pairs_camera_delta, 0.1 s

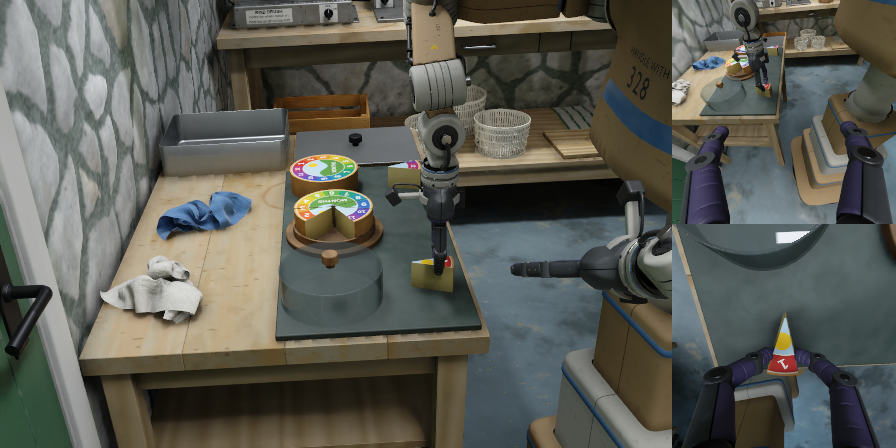R 173 62 1224, 5 88 47, 6 -48 88, 22, tips 0 -20 145, 0 18 146. L 289 50 849, -8 5 100, 100 -5 8, 126, tips 0 75 146, 0 -74 147. Base. Camera 707, -4 -88 -47

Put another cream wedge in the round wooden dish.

R: position x=-1 y=-16 z=-9 grip=-15 thumb thumb_x=+0 thumb_y=+8 thumb_z=-3 index index_x=+0 index_y=-12 index_z=-4 | L: position x=+0 y=+0 z=+0 | base forward=+0 left=+0 turn_left=+0.0
